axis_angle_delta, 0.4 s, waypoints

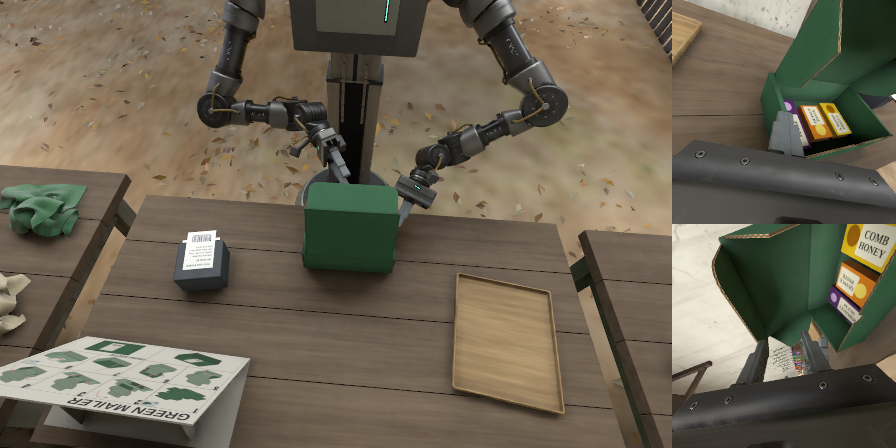R 493 2 1002, 82 52 -23, -24 -6 -97, 45. L 544 159 889, 82 -40 -40, -36 -92 17, 0. Base. Camera 1075 26 1690, -54 -4 -84, -9 100 1

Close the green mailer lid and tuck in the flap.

right position: 0.4 -1.0 3.0; rotation: -0.13 0.80 0.58 17.3
left position: -0.2 0.0 -1.3; rotation: 0.59 0.79 -0.16 2.4
base: 0.0 0.0 0.0
